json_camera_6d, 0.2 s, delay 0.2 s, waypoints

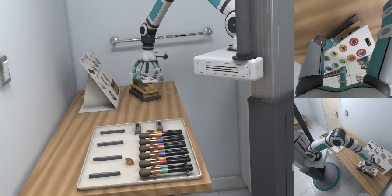R 2 -107 2180, -2 97 22, -94 6 -33, 99, tips 0 -35 147, 112 -36 129, 40 56 147, -41 56 147, -110 -36 130. Base. Camera 571, -10 -96 -26
{"arm": {"position": [0.002, -0.107, 2.180], "rotation": [0.334, 0.214, -0.918, -0.942, 0.060, -0.330], "gripper": 0.099, "thumb": [0.000, -0.035, 0.147], "index": [0.112, -0.036, 0.129], "middle": [0.040, 0.056, 0.147], "ring": [-0.041, 0.056, 0.147], "little": [-0.110, -0.036, 0.130]}, "base": [0.000, 0.000, 0.000]}

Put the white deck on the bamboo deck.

{"arm": {"position": [-0.001, -0.100, 2.180], "rotation": [0.335, 0.217, -0.917, -0.938, 0.165, -0.304], "gripper": 0.084, "thumb": [0.000, -0.018, 0.141], "index": [0.112, -0.036, 0.129], "middle": [0.030, 0.040, 0.147], "ring": [-0.031, 0.041, 0.147], "little": [-0.112, -0.036, 0.130]}, "base": [0.000, 0.000, 0.000]}
